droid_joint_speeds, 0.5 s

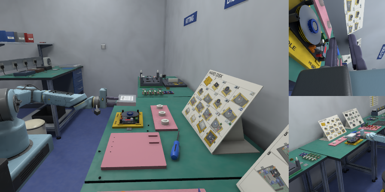R joints -26 98 -79 132 18 -21 5, 378 -371 916, 1 -100 -5, 1 -5 100, 20. Torso joints 506. Base. Camera -508 -496 1219, 96 -3 -29, -3 -100 0

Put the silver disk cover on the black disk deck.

[0.13, 0.17, 0.17, 0.11, 0.20, -0.29, 0.19, 1.00, 0.000, 0.000, 0.000, 0.000]
